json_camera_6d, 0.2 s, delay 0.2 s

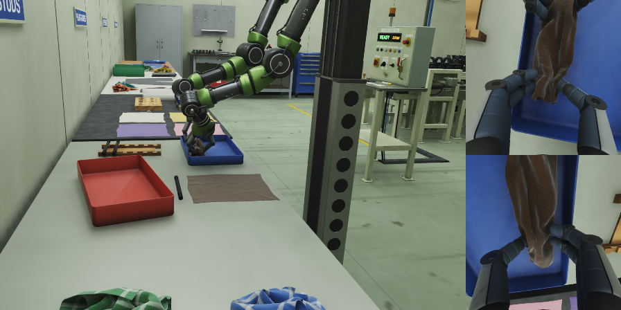R -166 -59 1753, -11 97 21, -96 -5 -26, 25, tips 0 -25 145, 12 18 146, -12 17 146. L -143 -22 1641, -25 71 66, 95 6 30, 25, tips 0 25 145, 12 -17 146, -12 -17 146. Base. Camera 1316, 4 -96 -29
{"right": {"position": [-0.166, -0.059, 1.753], "rotation": [0.245, 0.235, -0.940, -0.963, -0.055, -0.265], "gripper": 0.025, "thumb": [0.000, -0.025, 0.145], "index": [0.012, 0.018, 0.146], "middle": [-0.012, 0.017, 0.146]}, "left": {"position": [-0.143, -0.022, 1.641], "rotation": [-0.176, -0.703, 0.689, 0.951, 0.060, 0.304], "gripper": 0.025, "thumb": [0.000, 0.025, 0.145], "index": [0.012, -0.017, 0.146], "middle": [-0.012, -0.017, 0.146]}, "base": [0.000, 0.000, 0.000]}

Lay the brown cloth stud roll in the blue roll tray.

{"right": {"position": [-0.163, -0.060, 1.754], "rotation": [0.245, 0.235, -0.940, -0.963, -0.055, -0.265], "gripper": 0.042, "thumb": [0.000, -0.030, 0.146], "index": [0.012, 0.029, 0.146], "middle": [-0.012, 0.029, 0.146]}, "left": {"position": [-0.139, -0.023, 1.642], "rotation": [-0.176, -0.703, 0.689, 0.951, 0.060, 0.304], "gripper": 0.042, "thumb": [0.000, 0.030, 0.146], "index": [0.012, -0.029, 0.147], "middle": [-0.012, -0.029, 0.146]}, "base": [0.000, 0.000, 0.000]}
